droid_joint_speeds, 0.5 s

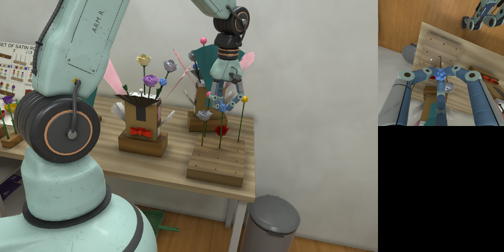R joints 66 20 102 7 54 -121, 188 -444 222, -2 -3 -100, 62 78 -4, 22, tips 0 -19 146, 15 8 146, -17 10 146. Torso joints 273. Base. Camera -524 -73 570, 83 -31 -47, -31 -95 7

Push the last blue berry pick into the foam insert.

[-0.32, -0.37, -0.06, -0.15, 0.37, 0.39, 0.95, 0.000, 0.000, 0.000, 0.000, 0.000, 0.000, 0.001, -0.002, 0.000, 0.000, 0.000, 0.000, 0.000]
